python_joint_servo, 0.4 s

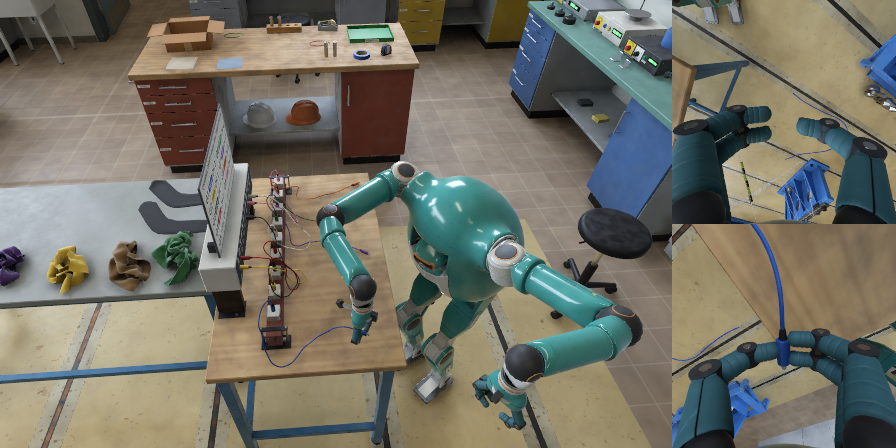R joints 111 24 -71 80 91 -93 -133, 479 79 130, -1 0 -100, -85 -53 1, 7, tips 0 -13 128, 12 11 129, -12 11 129. L joints 99 113 -64 101 110 -100 -75, 395 488 270, 0 0 -100, 2 100 0, 24, tips 0 21 129, 12 -20 130, -12 -20 130. Torso joints 418. Base. Camera 928 621 1300, -39 -59 -70, -83 56 -1
right.servo_j([1.944, 0.422, -1.244, 1.392, 1.582, -1.621, -2.316])
right.gripper.move(0.007)
right.move_thumb(0.000, -0.013, 0.128)
right.move_index(0.012, 0.011, 0.129)
right.move_middle(-0.012, 0.011, 0.129)
left.servo_j([1.725, 1.970, -1.108, 1.767, 1.919, -1.745, -1.316])
left.gripper.move(0.024)
left.move_thumb(0.000, 0.021, 0.129)
left.move_index(0.012, -0.020, 0.130)
left.move_middle(-0.012, -0.020, 0.130)
torso.move(0.418)
base.move(0.000, 0.000, 0.000)

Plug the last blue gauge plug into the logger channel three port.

right.servo_j([1.994, 0.522, -1.196, 1.378, 1.697, -1.708, -1.894])
right.gripper.move(0.000)
right.move_thumb(0.000, 0.003, 0.117)
right.move_index(0.012, -0.003, 0.121)
right.move_middle(-0.012, -0.004, 0.121)
left.servo_j([1.727, 1.971, -1.107, 1.767, 1.920, -1.747, -1.316])
